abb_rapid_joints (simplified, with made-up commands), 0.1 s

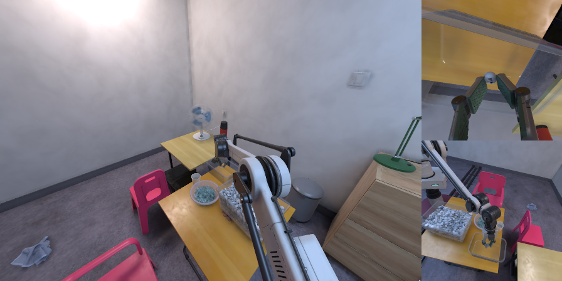R joints -33 69 111 -9 77 35, 849 496 101, 26 0 -96, 1 100 0, 17. Torso joints 132. Base. Camera 63 237 755, 80 36 -48, 41 -91 0
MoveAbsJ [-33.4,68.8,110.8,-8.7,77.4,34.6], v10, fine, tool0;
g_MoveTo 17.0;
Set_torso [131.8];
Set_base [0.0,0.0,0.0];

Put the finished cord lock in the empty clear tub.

MoveAbsJ [-33.1,73.9,113.1,-7.7,78.3,34.2], v300, fine, tool0;
g_MoveTo 0.0;
